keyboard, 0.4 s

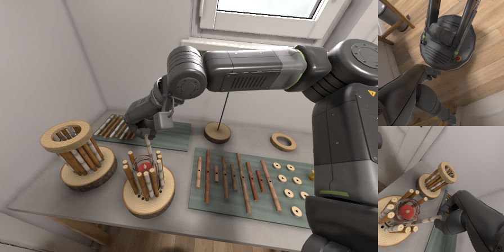R -104 280 274, 0 99 15, -99 -1 12, 0, tips 16 36 124, 16 57 125, 6 45 63, -10 43 56, -22 42 51. L -298 632 -64, -48 88 -4, -88 -48 2, 96, tips 15 12 123, 21 -106 124, 4 -106 125, -13 -107 122, -28 -104 102. Base. Head -24 32. Camera 1271, 4 65 76, 100 -7 0

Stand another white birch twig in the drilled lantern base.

R> a13 f3 s19 i1 j1 x1
